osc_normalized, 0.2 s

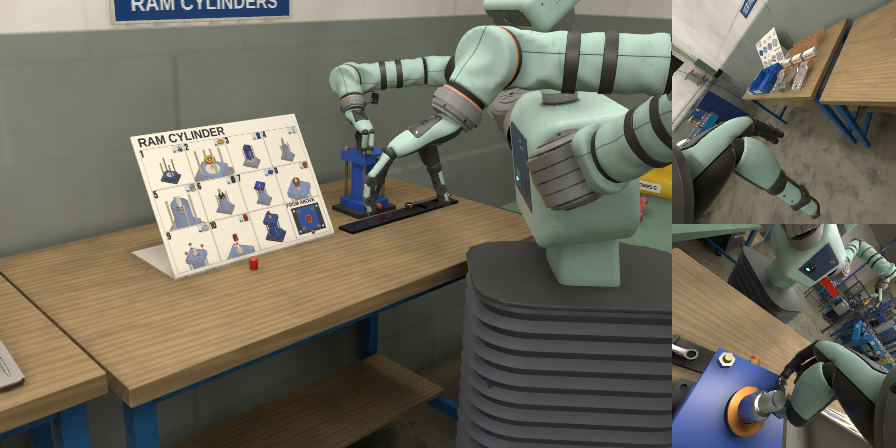R 422 -422 156, -1 -1 -100, -40 92 0, 3, tips 14 27 90, 15 49 92, 6 37 54. L 328 436 309, 0 0 -100, -94 -35 0, 81, tips 13 10 103, 18 -89 104, 3 -90 105. Base. Camera 346 1295 576, 8 -94 -33, -100 -9 1

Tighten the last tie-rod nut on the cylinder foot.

[0.000, 0.000, 0.000, 0.000, 0.000, 0.000, 0.99, -0.002, -0.007, 0.002, -0.002, 0.012, 0.005, 0.000, 0.000, 0.000, 0.002, 0.002, -0.001, 0.000, 0.000, 0.000, -1.00, 0.000, 0.000, 0.000, 0.000, 0.000, 0.000, 0.000, 0.000, 0.000, 0.000, 0.000, 0.000]
